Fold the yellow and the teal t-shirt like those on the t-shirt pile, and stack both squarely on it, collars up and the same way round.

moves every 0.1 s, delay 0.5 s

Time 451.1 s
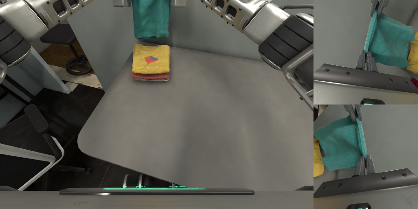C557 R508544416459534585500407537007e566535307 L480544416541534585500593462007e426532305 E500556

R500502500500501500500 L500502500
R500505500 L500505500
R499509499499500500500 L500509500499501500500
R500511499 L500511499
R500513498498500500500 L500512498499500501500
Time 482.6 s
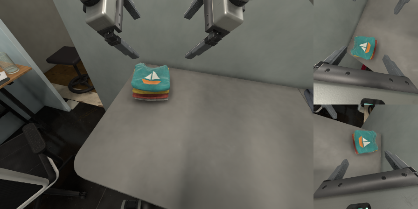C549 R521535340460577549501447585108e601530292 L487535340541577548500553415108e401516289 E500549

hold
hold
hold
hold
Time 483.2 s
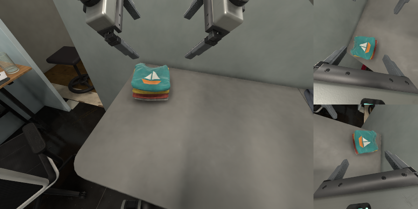C549 R521535341460577549501447585108e601530292 L487535341541577548500553415108e401516289 E500549

done
